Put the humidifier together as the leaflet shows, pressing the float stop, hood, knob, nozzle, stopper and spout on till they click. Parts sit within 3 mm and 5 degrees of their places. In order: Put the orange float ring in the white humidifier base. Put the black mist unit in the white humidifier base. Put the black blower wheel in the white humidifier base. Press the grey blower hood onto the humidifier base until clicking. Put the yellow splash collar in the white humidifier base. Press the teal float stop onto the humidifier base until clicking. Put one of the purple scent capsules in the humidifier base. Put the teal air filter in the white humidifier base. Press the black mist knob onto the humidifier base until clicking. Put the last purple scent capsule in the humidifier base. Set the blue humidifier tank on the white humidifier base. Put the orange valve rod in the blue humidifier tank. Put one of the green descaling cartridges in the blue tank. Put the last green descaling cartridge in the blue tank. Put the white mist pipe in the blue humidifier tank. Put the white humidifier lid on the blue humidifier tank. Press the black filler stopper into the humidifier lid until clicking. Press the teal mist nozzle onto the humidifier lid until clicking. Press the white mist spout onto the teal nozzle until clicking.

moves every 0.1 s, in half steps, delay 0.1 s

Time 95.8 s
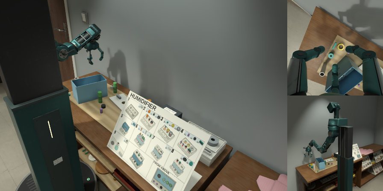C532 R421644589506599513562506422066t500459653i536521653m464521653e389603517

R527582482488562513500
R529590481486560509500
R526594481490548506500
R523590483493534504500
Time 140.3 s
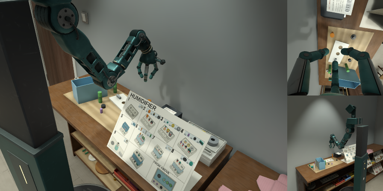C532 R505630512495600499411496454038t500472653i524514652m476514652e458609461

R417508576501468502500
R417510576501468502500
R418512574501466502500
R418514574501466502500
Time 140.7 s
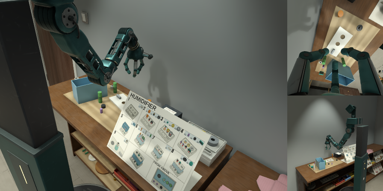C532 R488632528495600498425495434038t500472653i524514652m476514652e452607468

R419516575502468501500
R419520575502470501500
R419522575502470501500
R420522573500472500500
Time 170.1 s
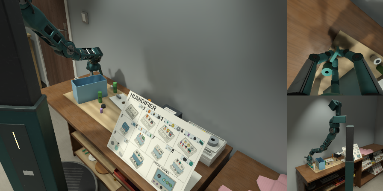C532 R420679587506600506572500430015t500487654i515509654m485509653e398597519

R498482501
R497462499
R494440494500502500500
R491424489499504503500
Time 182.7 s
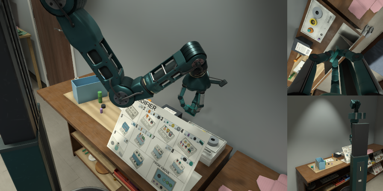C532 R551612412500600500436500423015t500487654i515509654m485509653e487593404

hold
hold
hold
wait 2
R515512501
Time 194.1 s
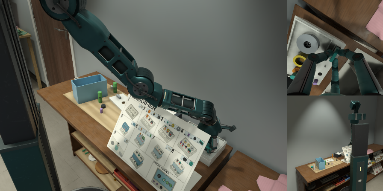C532 R579669416508600495430502428019t500484655i516509654m484509653e502586408

R497496496t500487498i509505499m490506500
Rt500485499i511507499m487508500
Rt500489499i509505499m489506500
Ri505503500m495503500
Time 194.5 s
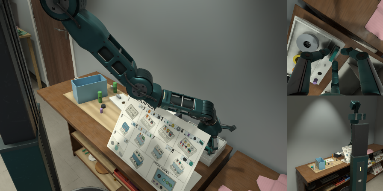C532 R579668415508600495430502428045t500470653i526515653m472516653e501586407

Rt500498500m499500500
Rm502499500
R501494498e500494500
R501486498e500486500
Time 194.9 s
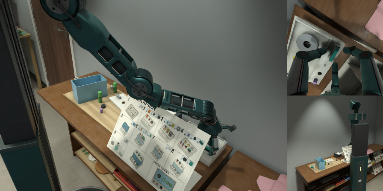C532 R579668415508600495430502428052t500466653i530517653m470517652e501586407

R500484500e500484500
hold
hold
hold
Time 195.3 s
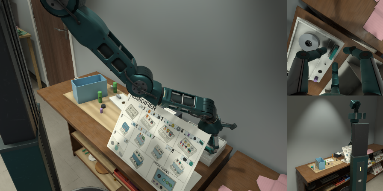C532 R579666415508600495430502428051t500466653i530517653m471517652e501584407

hold
R498484504
R492468512500498500500
R476468535500490500500
R459480558499480502500
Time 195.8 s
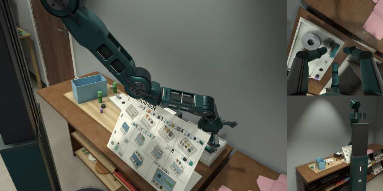C532 R578661417508599495431502427051t500466653i530517653m471517652e496588409

R448488577498472504500
R440494586498466504500
R439498585498462504500
R438500583498462504500
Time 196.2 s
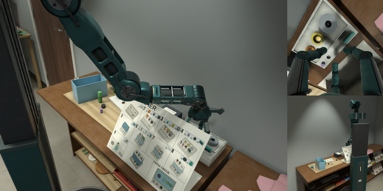C532 R566659434508600495449500414051t500466653i530517653m471517652e487594414

R438500578498462504500
R438502574500462504500
R440504570500462504500
R440504568500462504500
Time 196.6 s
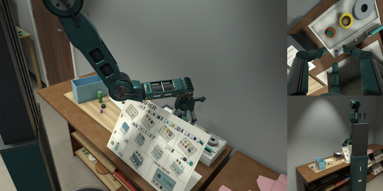C532 R553659450507600496475498403051t500466653i530517653m471517652e481596419

R438504565498460504500
R437504562498460504500
R435504561500462504500
R434506559500462504500
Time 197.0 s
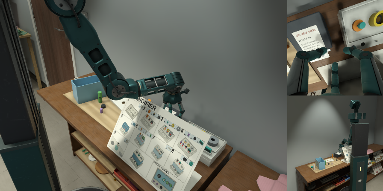C532 R540660464506600496505496400051t500466653i530517653m471517652e476598423

R432506555500462504500
R431506552500462504500
R429506551500462504500
R427508550501462503500
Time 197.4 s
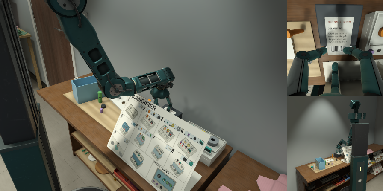C532 R525661476504600497533496406051t500466653i530517653m471517652e472598427

R425508547501462503500
R423508546501462503500
R418508546500462504500
R416508547500462504500
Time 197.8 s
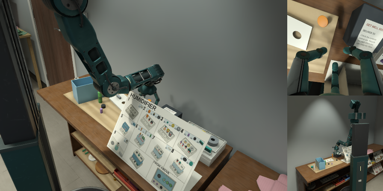C532 R508663487504600498558496419051t500466653i530517653m471517652e467599430

R412510545501462503500
R408510543501462503500
R404512543501462503500
R402512542501462503500
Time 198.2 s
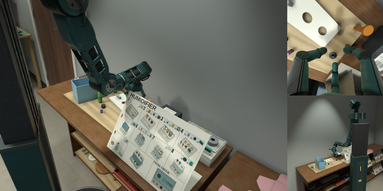C532 R486666497502600499581497442051t500466653i530517653m471517652e462599434

R399514540501462503500
R397516539501464503500
R397518539501466503500
R400518539501470503500
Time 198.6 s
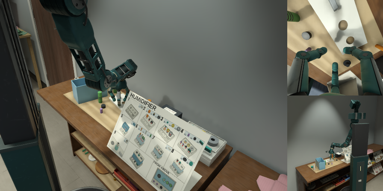C532 R467669505502600499593498463051t500466653i530517653m471517652e457598440

R409520534501474503500
R424524526501480503500
R451530518501488503500
R476532508
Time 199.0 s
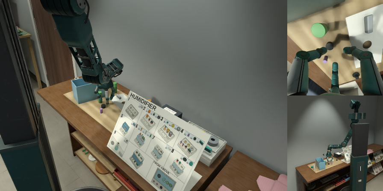C532 R448674512501600499598499480051t500466653i530517653m471517652e453595448

R493522501
R500510500502500501500
hold
hold
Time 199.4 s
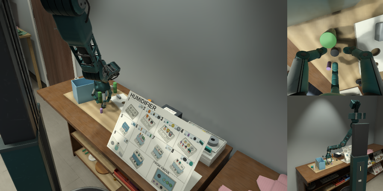C532 R447678512500600500598500481051t500466653i530517653m471517652e453594449

R500500500
hold
hold
R498506499t500503500i497498500m502499500
R497514496t500505500i495497500m504498500
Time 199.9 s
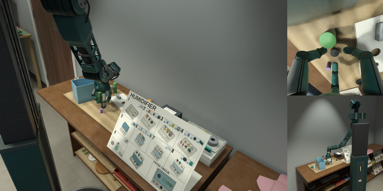C532 R447678512500600500598500481050t500467653i529517653m471517652e453594450

R499518497t500505500m504498500
R499518497t500505500i495497500m504498500
R500516500t500505500i495497500m504498500
R500512500t500505500i495497500m504498500
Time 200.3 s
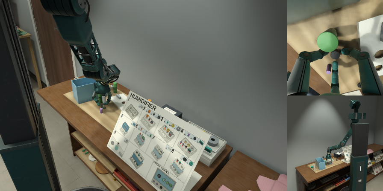C532 R446682512500600500598500481037t500474653i523513653m476514652e453593452

Rt500505500i495497500m504498500
R500500500t500505500i495497500m504498500
Rt500505500i495497500m504498500
R500500500t500505500i495497500m504498500
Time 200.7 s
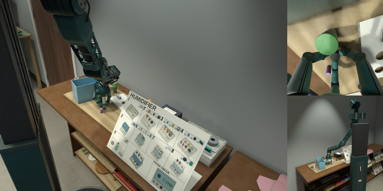C532 R446683512500600500598500481026t500480653i518510653m480511653e453592452

Rt500501500i498499499m501499500
Rt500506497i491495495m508495496
Rt500512494i484491491m515491492
Rt500516492i480489488m519489489
hold
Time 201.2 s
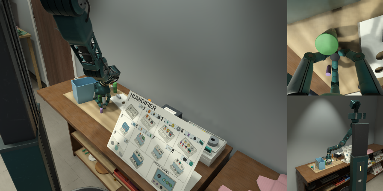C532 R446683512500600500598500481022t500481652i516509652m481511652e453592452

hold
R500478500500496500500t500510495i487493493m513493494
R504456502500492500500
R514436503500478500500
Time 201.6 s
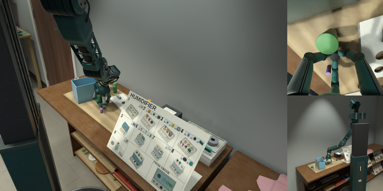C532 R446680512500600500599500483022t500481652i516509652m482511652e453594450

R525428504500460500500t500512495i485492492m515491493
R543436504500450500500t500513494i483490491m517490491
R559454503500446500500t500514493i482489489m518489490
R570470500500444500500
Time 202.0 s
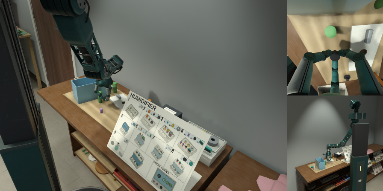C532 R453666513500600501599500512022t500481652i516509652m482511652e456591453

R574482495500442500500
R577490494501442498500
R578494493501444498500
R579494491502444496500
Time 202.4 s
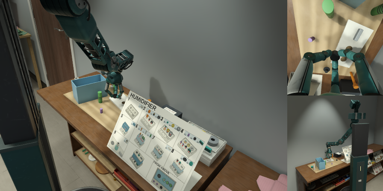C532 R469663512500600502585499552022t500482652i515509652m482511652e464584461

R580494493503444495500
R581494492504444493500
R583492486505444491500
R587492475502444492500
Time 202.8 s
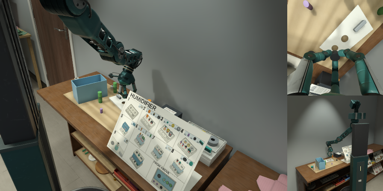C532 R487662510502600505557495582022t500482652i515509652m482511652e471578466

R592490464498444495500
R594490452496446495500
R593490442493448496500
R585492431492450498500
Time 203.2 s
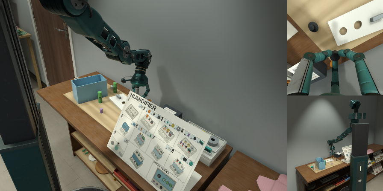C532 R506660501502600505519494598022t500482652i515509652m482511652e478578462

R579492424492452498500
R575492419492452498500
R573492418494452499500
R570494415494452499500
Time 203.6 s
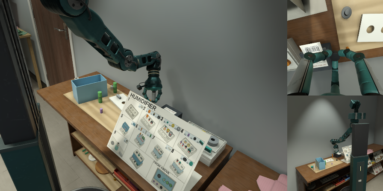C532 R523658485501600500483500599022t500482652i515509652m482511652e480585451

R569494414496450500500
R569494414497450501500
R569494414499450502500
R567494413500450500500
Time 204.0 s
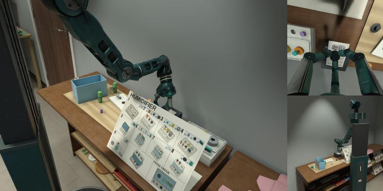C532 R540656464499600498445501584022t500482652i515509652m482511652e480591438

R567494413501450498500
R567494413503450499500i482490490m518488490
R567496413503452499500
R568504411501456498500
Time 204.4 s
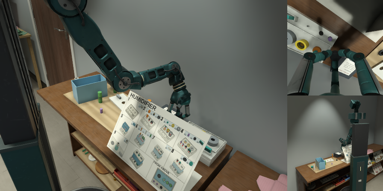C532 R553655447499600499421500562022t500482652i515509652m482511652e482594427

R568514416501460498500
R557534428503470499500
R542552443503478499500
R525556468501488498500
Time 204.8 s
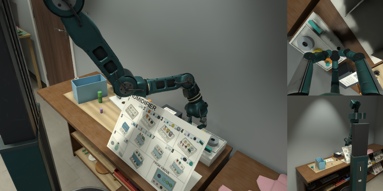C532 R566660430499600500408499540022t500482652i515509652m482511652e488592420

R511548488i482490490m518488489
R503530499
R499514502
Rt500510496i487493494m512491493
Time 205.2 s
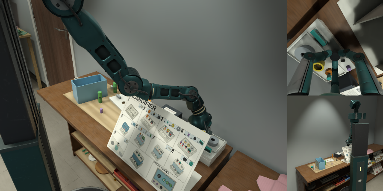C532 R568668427500600500407500536022t500481652i516509652m482510652e491591419

Ri487493494m512491494
R500500500i487493494m513491494
Ri487493493m513491493
Ri487493493m513491493
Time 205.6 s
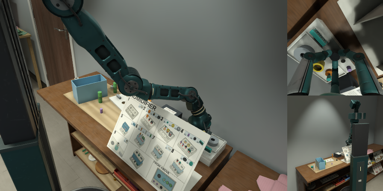C532 R568669427500600500407500536022t500481652i516509652m482511652e491591419

Ri487493493m513491493
Rm513491493
R500504500503498504500m513491493
R501508498504498505500m513491493
R501508498503500504500m513491493
R500510500m513491493
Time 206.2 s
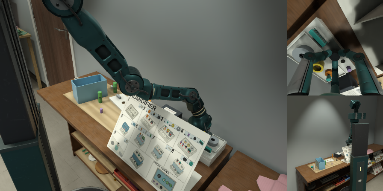C532 R569670427498600502407498535022t500481652i516509652m482511652e493590419

R500510500m513491493
R500508500m513491493
R500508500m513491493
R500508500m513491493
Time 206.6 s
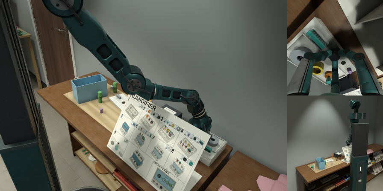C532 R568672427498600502407497536022t500481652i516509652m482511652e494589419

Ri487493494m513491493
Rt500511495i485492493m515490492
Rt500513494i484491491m516489491
Rt500514493i482490489m518488489
Rt500517492i479488487m521486487
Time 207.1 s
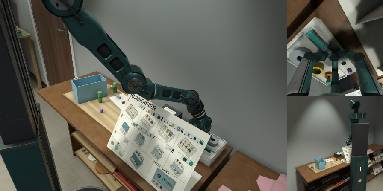C532 R569672427498600502407497536021t500482652i515509652m482510652e494588419

R498508499t500519490i476486485m524484484
R498510499t500520489i475486484m525484483
R498516499i475486484m525484483
R497520501i475486484m525484484
R497524501t500519490i475486484m525484484
R497528501m525484484
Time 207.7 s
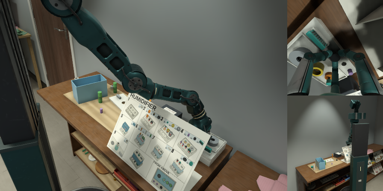C532 R569673427498600502407498536021t500483651i516509652m482511651e496587420

R497530501i474485483
R497532501
hold
R497530501
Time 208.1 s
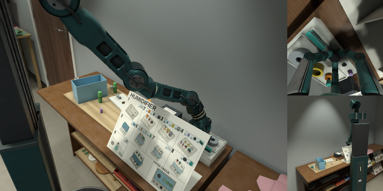C532 R569673427499600502407498536021t500484650i516509651m481511651e497586420

R497518501
R496508500
R497502501
R497498501
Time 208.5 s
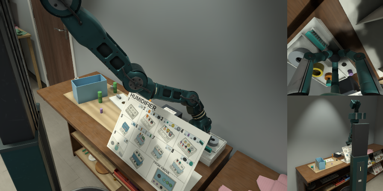C532 R569673427498600502407497536021t500483651i516509651m481511651e495588420

R497498501
hold
Rt500517492i478487487m521487488
Rt500514494i482489490m518490491
Rt500510496i486492493m514492494
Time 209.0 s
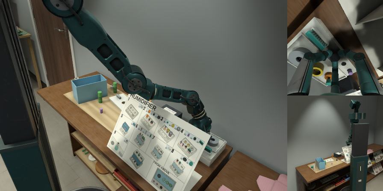C532 R569672427498600502407497536022t500482652i516509652m481511652e494588419

Rt500504498i495497498m505497498
R500500500t500500499i500500499m500500499
Rt500499499i501500499m499500499
R500500500t500499500i501501500m499501500
Rt500498500i501501500m499501500
Rt500495500i505503500m496502500
R499496502t500494500i505503500m496503500
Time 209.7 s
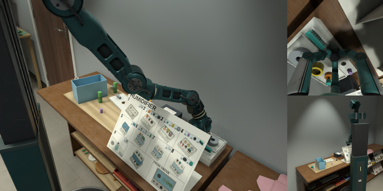C532 R568672427498600502407497536029t500478652i519511652m478513652e494589419

R498492504m497502501
R499480506t500498501i503501501m500500501
R495468513t500499501
R483468534
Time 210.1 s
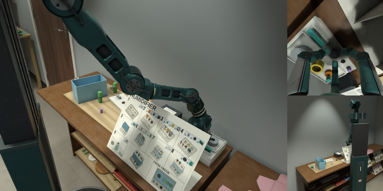C532 R568668429498600502407497536038t500473652i523513653m476514652e491590420

R470474559
R458480582
R450486594
R445492595
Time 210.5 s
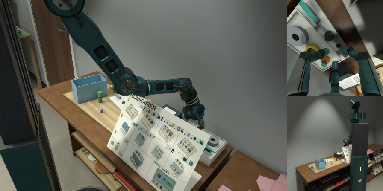C532 R560664444498600502407498536038t500473653i523513653m477514653e484593425

R440494595500500500500
R434496590
R430496585
R425498581500500500500
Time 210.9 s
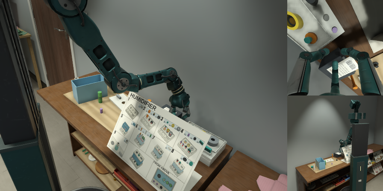C532 R546662464499600501407498536038t500473653i523513653m477514653e477595432

R419500575
R414500568
R409502564
R403504554
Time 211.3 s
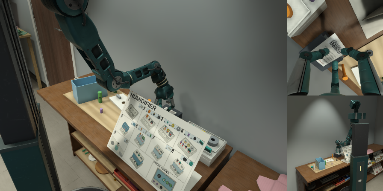C532 R527663479499600501407499536038t500473653i523513653m477514653e468597436

R401502548500500500500
R396504541
R396504537
R392506530
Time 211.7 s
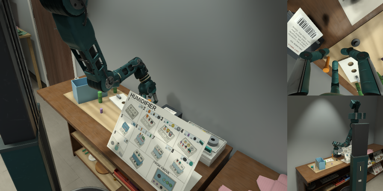C532 R505663489500600501407500536038t500473653i523513653m477514653e459599436

R392506526
R393508522499498502500
R392508519
R390508518499500502500
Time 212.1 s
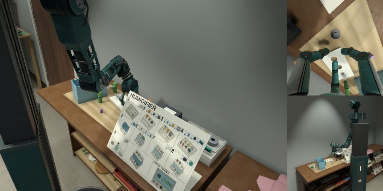C532 R482665494500600500406500535038t500473653i523513653m477514653e451600436

R389510515
R390514513
R393516511
R403516509500500500500
